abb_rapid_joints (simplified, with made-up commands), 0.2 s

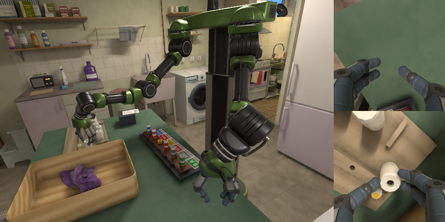R joints -6 51 49 -36 -83 -114, 775 -217 67, 0 0 -100, -48 88 0, 29, tips 0 -23 144, 12 22 146, -12 23 146. L joints 33 34 90 39 -104 125, 598 471 113, 0 0 -100, 77 -63 0, 30, tips 0 24 145, 12 -23 147, -12 -23 147. Torso joints 593. Base. Camera 902 685 529, -55 -74 -38, -78 62 -7
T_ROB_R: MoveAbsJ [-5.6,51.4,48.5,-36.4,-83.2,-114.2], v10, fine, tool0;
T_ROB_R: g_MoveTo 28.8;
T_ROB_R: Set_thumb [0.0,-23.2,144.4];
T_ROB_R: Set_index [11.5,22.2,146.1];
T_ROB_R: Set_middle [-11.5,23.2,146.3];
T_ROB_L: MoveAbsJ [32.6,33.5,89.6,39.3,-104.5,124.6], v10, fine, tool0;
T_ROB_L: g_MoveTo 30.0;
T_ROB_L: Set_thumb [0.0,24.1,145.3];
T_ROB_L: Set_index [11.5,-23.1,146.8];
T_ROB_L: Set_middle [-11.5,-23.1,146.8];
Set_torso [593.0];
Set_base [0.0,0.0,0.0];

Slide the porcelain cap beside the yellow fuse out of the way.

T_ROB_R: g_MoveTo 13.8;
T_ROB_R: Set_thumb [0.0,-12.6,141.5];
T_ROB_R: Set_index [11.5,13.7,144.0];
T_ROB_R: Set_middle [-11.5,13.5,143.2];
T_ROB_L: Set_thumb [0.0,24.4,146.1];
T_ROB_L: Set_index [11.5,-23.4,146.9];
T_ROB_L: Set_middle [-11.5,-23.4,146.9];
Set_base [0.0,-0.1,0.0];
